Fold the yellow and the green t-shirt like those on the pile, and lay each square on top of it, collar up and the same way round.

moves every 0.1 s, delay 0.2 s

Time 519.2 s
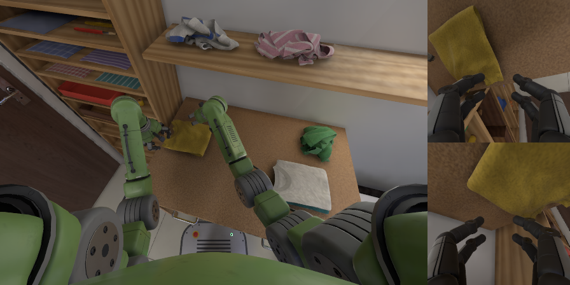C557 R478657393467577554415501447049t519467646i518533647m482533647r482467647e530626290 L439652353510597521444524421049t518532647i518468647m482467647r482532647e445625271 E500557

R481507508498492498500 L511510507497491500500
R479507509497491497500 L511511507496491502500
R478506509496491497500 L511512507496491502500
R478506509496491497500 L510514508496491502500
R479505508496491496500 L509514507496491503500
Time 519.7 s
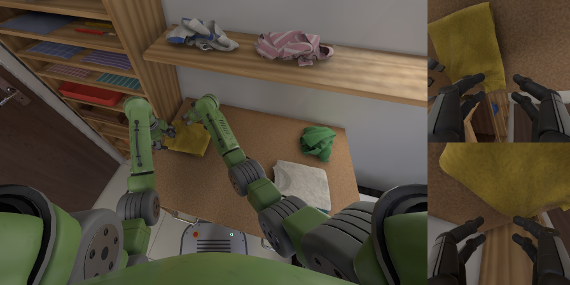C557 R467663397462581545424501435049t519467646i518533647m482533647r482467647e524621300 L444659357508598516458518411049t518532647i518468647m482467647r482532647e447623274 E500557

R483506506496491496500 L508515505495491503500
R488507504497491497500 L506515503496491502500
R494509502497493498500 L504516501497493501500
R498511500498496498500 L503517500498496501500
R500513499499498499500 L501518499498498501500
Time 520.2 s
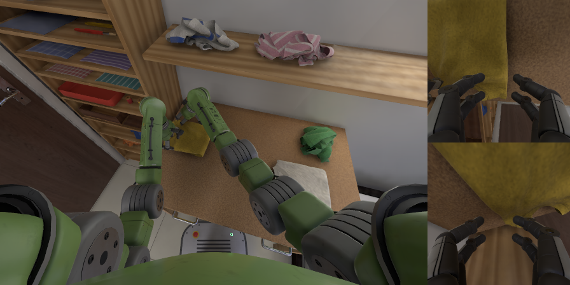C557 R459668400461586533435500424049t519467646i518533647m482533647r482467647e518610310 L447668359502600508472508404049t518532647i518468647m482467647r482532647e449623279 E500557

R501516498499499499500 L501520499
R501518499499500499500 L501521499499500501500
R501518499499500499500 L501520499499500501500
R501511498i500499500 L501513499
R502505498 L500504499500500500500m500501500
